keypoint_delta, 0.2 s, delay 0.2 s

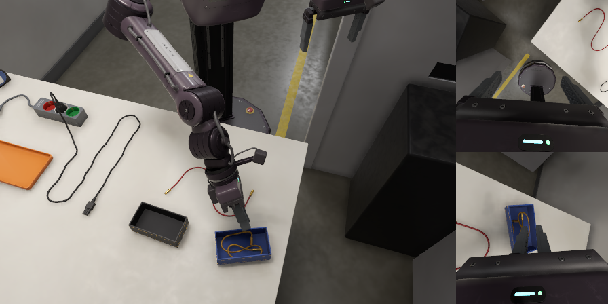R 37 709 309, 36 81 -47, 4 -52 -85, 14. L 228 470 643, 0 100 0, -96 0 -29, 110. Camera 823, 0 82 58, 100 0 0

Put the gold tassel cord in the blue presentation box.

R485461532500501501500501501 L500500500500500499500500499
